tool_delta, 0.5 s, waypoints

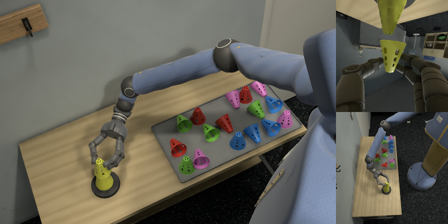R -370 1384 796, -32 21 -92, 95 6 -32, 35, tips 0 -32 176, 15 30 178, -15 20 178. Base. Camera 1570, -6 80 59, 100 8 0

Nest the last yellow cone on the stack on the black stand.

R505489508501499500485t500508498i500494499m500493498 B500500500
